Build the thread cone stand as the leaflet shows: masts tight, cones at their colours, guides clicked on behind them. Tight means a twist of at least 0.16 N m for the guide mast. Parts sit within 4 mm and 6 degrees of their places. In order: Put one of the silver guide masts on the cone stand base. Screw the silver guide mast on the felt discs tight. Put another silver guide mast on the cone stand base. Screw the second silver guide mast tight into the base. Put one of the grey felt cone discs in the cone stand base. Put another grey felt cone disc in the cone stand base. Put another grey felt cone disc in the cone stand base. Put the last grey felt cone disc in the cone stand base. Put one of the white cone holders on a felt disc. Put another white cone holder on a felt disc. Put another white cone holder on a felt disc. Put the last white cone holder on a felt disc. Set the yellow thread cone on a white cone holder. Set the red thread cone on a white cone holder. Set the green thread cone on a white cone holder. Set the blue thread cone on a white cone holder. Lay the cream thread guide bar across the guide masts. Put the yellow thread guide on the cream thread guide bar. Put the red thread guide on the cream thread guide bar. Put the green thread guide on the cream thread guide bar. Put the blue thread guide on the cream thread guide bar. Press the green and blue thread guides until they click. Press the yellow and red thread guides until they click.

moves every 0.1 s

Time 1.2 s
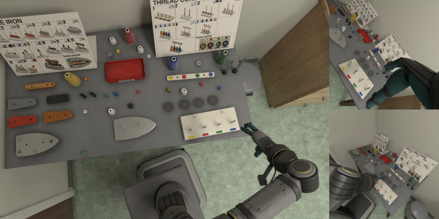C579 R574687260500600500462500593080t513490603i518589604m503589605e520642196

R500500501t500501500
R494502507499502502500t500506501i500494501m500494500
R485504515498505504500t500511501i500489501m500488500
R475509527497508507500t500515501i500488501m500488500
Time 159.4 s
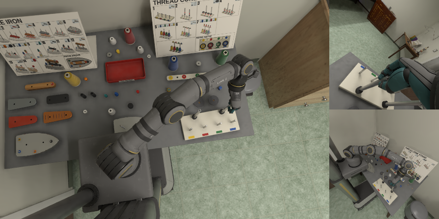C579 R573731302501600500502500400003t508532603i518544604m503550605e503676285

hold
hold
Rt502514495m500492497
R498499500500500500500t497512496i500495498m500495499
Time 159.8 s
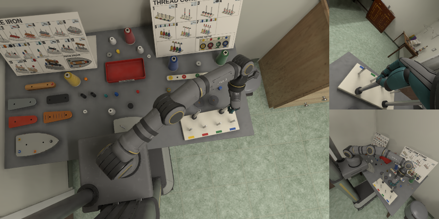C579 R573731301500600500500500400000t518535603i517544603m503548604e504676285

hold
Rt497512495i500493497
Rm501494497
R499499500500500500500t497513494i499492497
hold
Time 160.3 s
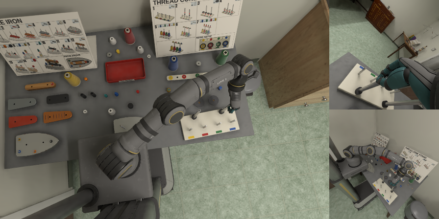C579 R573731301501600499499499400000t518535603i518544604m504549605e504677285

Rm500494498
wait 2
Rt497511495i499494497m500495497
Rt496503498i499500499m500499498
Rt495493501i500507501m500504500
Rt495489501i500510501m500506500
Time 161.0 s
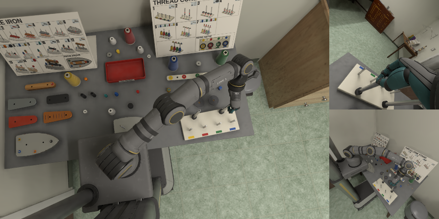C579 R573731301501600498499498400000t518534603i518545604m503549605e504677285

Rt494489502i500510502m500506501
Rt494491501i500506501m500503501
Rt498497500i500502500m500501500
hold
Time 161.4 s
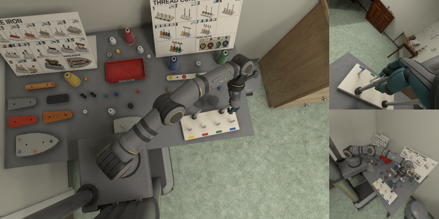C579 R572731301501600499499499400019t512523604i518555605m503555605e504677285

Rt501501500
Rt501501500
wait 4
R499498500501500500500
hold
hold
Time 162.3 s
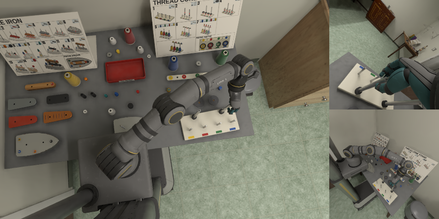C579 R572730301501600500500500400018t512524604i518555605m503555605e504676285

R500499500
hold
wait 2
R499501500500483500500
R497502500500467501500
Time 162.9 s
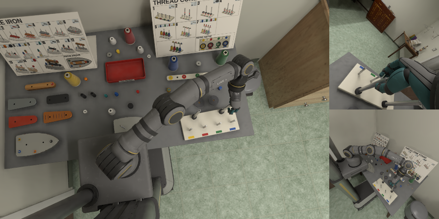C579 R573730301501600500502500400018t513524604i518555605m503555605e503675285

R496502500500452501500
R495501500500440500500
R497500500500431500500
R497499501500424500500
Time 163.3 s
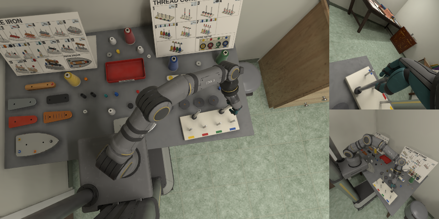C579 R572731301500600500558500419018t513524604i518555605m503555605e491656284

R497500501500422500500
R497500501500423500500
R496501501501425500500
R497500501501431499500
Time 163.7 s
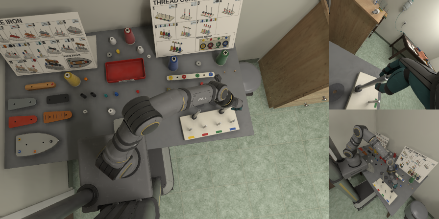C579 R571732301498600500599502490018t513524604i518555605m503555605e486643271

R499498500501438499500
R501497500501443498500e531499432
R501496500501444499500
R502495501502442499500e539523426
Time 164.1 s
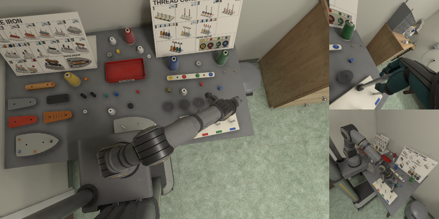C579 R570733301498600498588502547018t513524604i518555605m503555605e495641251

R502494500503446499500t500504500i500497500m500497500
R503492500504462499500t500505500i500496500m501500500
Rm500501500
Rt500504500i500496500m500501500
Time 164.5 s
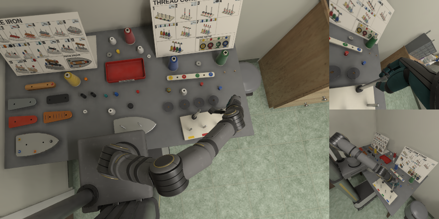C579 R571731301500600499551500586013t513528604i518552605m504554605e504649235

Rt500502500
R500500500500500500500t500504498i500498499m500498499
R500500500500506500500t501510497i499495498m500496499
R500501501499523500500t501507497i499496498
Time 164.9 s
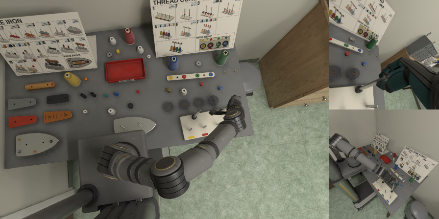C579 R571731301500600500550500586008t513531604i518551605m503553604e504649234

R499502501499541500500t500505499
R500501501499552500500t500505498i500494498e463472565
R501499500500555499500t501507497i500494498m500498499
R502497500501554499500t501509497i500493498m500497499e463490566
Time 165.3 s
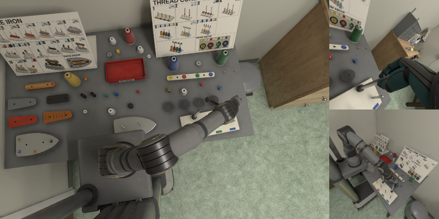C579 R570732301498600499584502554005t512533603i518549604m503552605e495641252

R502496499501557499500t502510497i499493498m500495499
R503496499500563498500t503511496i499492498m500494498e472510562
R503495498499570498500t503512495i499492497m501493497
R503496497498575497500t503514495i499492497m501492497
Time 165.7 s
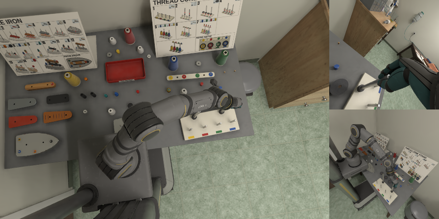C579 R571732302498600501600503491003t512534603i518546604m503553605e486643271

R503496497498578498500i499494498
R501498498498579498500i499497499m500491496
R500499499499576499500m500489496
R498500500499571500500m500489495
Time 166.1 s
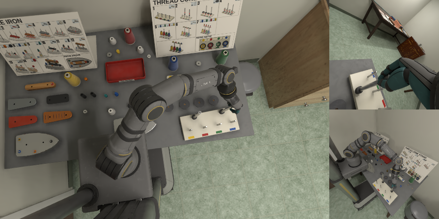C579 R572731301500600501558500418000t512535603i517541602m503553605e489657286

R497500499500565501500i500501501
R496500499500547501500t503511496i500498500
R496500498500528501500t502510497i500499500
Rt502509497i500501500m501490496
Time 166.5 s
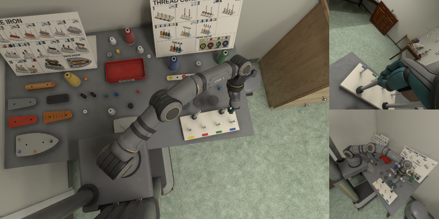C579 R572731301501600500503500400000t512534604i518539602m503552605e501675287

Rt503509497i500502501m501492497
Rt502508497i500504501m501493497
Rt502506498i500505502m501494498
R499499499500500500500
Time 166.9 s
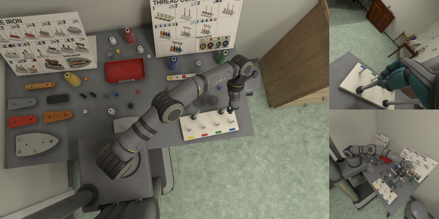C579 R572731301501600500500500400000t513533604i518540602m503552605e502676286

hold
Rt501506498
hold
Rt501504499i500503501m500495498
Rt500501499i500501500m500499499
Rt500499500m500501500
Ri500502500m500502500
Rt501499500i500503501m500502500
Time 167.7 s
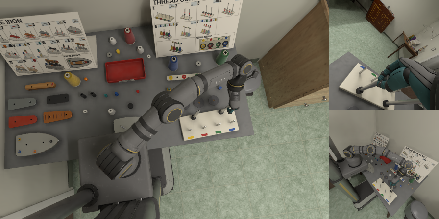C579 R572731301501600499499499400004t512531604i518540602m503554606e503677287

Rt501498500i500504501m500503500
Rt501495500i500509502m500504500
Rt500495500i500514503m500501500
Rt500496500i500517504m500498500
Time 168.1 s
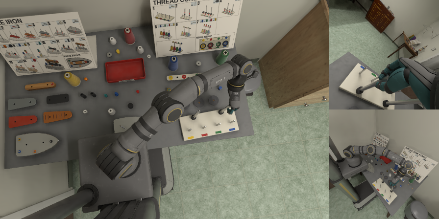C579 R572731301501600499499499400014t513526604i518548603m503557606e503677287

Ri500517503
R499500501i500506501
Rt500499500i500499500
Ri500496500
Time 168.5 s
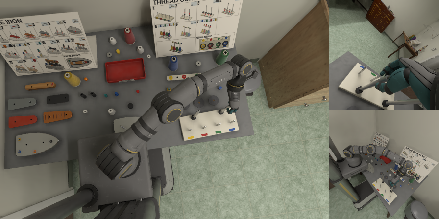C579 R572731301501600499500499400018t513525604i518557605m503555606e503676286

Ri500496500
hold
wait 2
R500499500
R500499500501500501500e505497493
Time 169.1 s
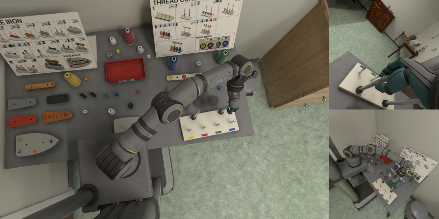C579 R572731301501600500500500400017t513525604i518554605m503554606e503676286

Re506496491
Re508495489
hold
hold
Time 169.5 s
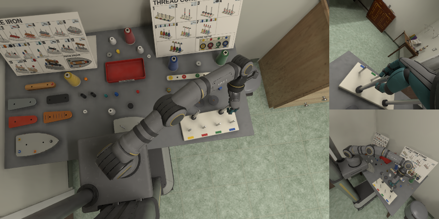C579 R572731301500600500500500400017t513525604i518554605m503554606e505675284

hold
hold
hold
R499499499t500495500i500505500m500504499
R498501499500499499500t500490500i500510500m500510499e499492498
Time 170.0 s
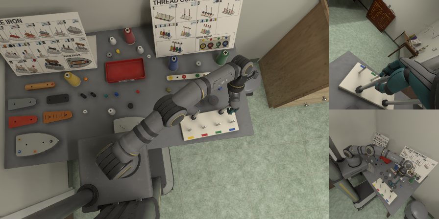C579 R572731301500600500500500400021t513522604i518556605m503556605e505675283

R497506499500497495500t500490500i500510500m500510500
R497512499500496490500
R496515499500495484500
R495515499500495480500
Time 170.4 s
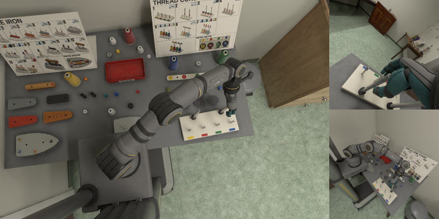C579 R571735301511599501504500400038t513514604i518565605m503565605e501668284

R494515499500495478500
R494516499501495478500
R495526498502492482500
R496537498502488487500
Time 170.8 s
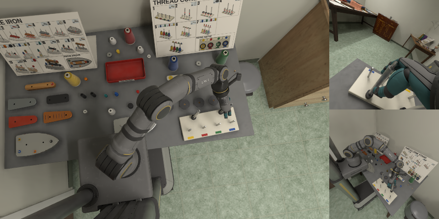C579 R571740300531595503509500400038t513514604i518565605m503565605e493661286

R497547499501485493500
R498550499501483496500
R499547500500485499500e502515508
R499541500500487500500e504514506
